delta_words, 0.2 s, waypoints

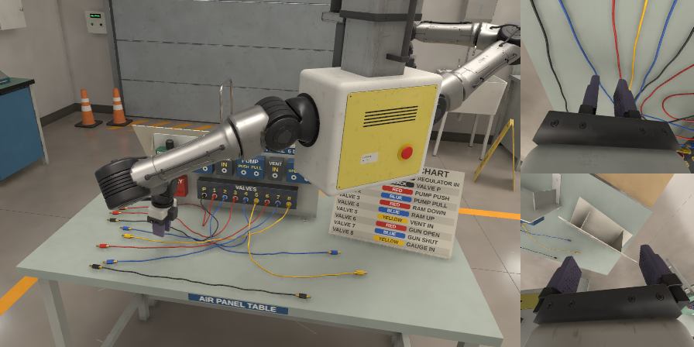R 500 303 1432, 0 100 0, 91 0 42, 94. L -306 733 1105, -12 99 3, 31 0 95, 26. Base. Camera 828, 1 43 90, 100 -3 0

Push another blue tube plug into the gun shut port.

R right 0 tipaway 0 L left 91 down 11 near 36 ccw 16 tipright 1 B500500500
